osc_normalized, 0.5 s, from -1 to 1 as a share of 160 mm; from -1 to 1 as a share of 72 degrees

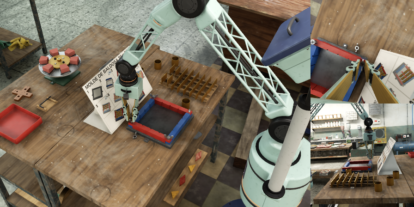R 752 121 90, 0 0 -100, 96 28 0, 20. Base. Camera -54 1171 1403, 39 -62 -68, -85 -53 0

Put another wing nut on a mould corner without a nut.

[-0.002, 0.002, -0.058, 0.001, 0.000, -0.143, 0.90, 0.000, 0.000, 0.000]
